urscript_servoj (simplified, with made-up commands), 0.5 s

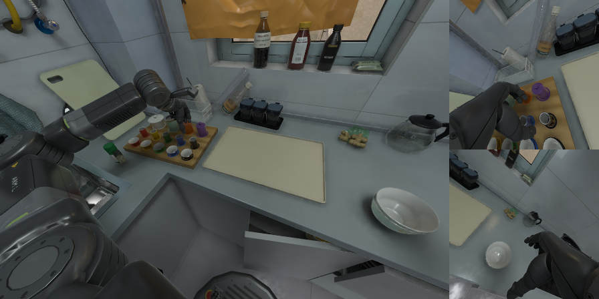R joints 114 63 -67 121 83 -98 56, 443 -255 1055, 0 0 -100, 100 0 0, 96, tips 15 -12 123, 21 106 124, 4 106 125, -13 107 122, -28 104 102. L joints 89 84 -67 112 63 -82 58, 476 466 931, 1 -1 -100, -86 -52 0, 58, tips 14 -11 125, 24 -83 126, 7 -84 125, -10 -40 66, -22 -40 59. Torso joints 187. Base. Head 32 37. Camera 144 46 1273, 58 42 -70, 52 -85 -8
right: servoj([1.9817, 1.1006, -1.1667, 2.1137, 1.4483, -1.7049, 0.9705])
right: rq_move(0)
right: set_thumb([0.015, -0.012, 0.123])
right: set_index([0.021, 0.106, 0.124])
right: set_middle([0.004, 0.106, 0.125])
right: set_ring([-0.013, 0.107, 0.122])
right: set_little([-0.028, 0.104, 0.102])
left: servoj([1.5599, 1.4667, -1.1705, 1.9511, 1.0983, -1.4371, 1.0110])
left: rq_move(102)
left: set_thumb([0.014, -0.011, 0.125])
left: set_index([0.024, -0.083, 0.126])
left: set_middle([0.007, -0.084, 0.125])
left: set_ring([-0.010, -0.040, 0.066])
left: set_little([-0.022, -0.040, 0.059])
set_torso([0.187])
set_base([0.000, 0.000, 0.0000])
set_head([0.5499, 0.6441])

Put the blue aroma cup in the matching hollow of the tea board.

left: servoj([1.6525, 1.3153, -1.1825, 1.9534, 1.1690, -1.4603, 0.8728])
left: rq_move(95)
left: set_thumb([0.015, -0.009, 0.125])
left: set_index([0.024, -0.084, 0.126])
left: set_middle([0.007, -0.085, 0.125])
left: set_little([-0.021, -0.040, 0.059])
set_base([0.000, 0.000, -0.0003])
